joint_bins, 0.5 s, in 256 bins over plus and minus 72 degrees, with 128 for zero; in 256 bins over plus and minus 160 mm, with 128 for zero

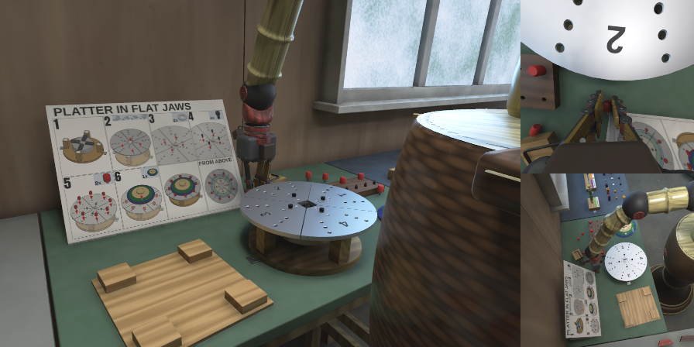R joints -4 50 33 70 0 27 169, 655 42 842, -1 0 -100, -25 97 0, 17. Torso joints 411. Camera -98 412 1202, 85 -43 -32, -44 -90 3

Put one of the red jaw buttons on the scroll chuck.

126 113 129 139 110 133 126 29 128
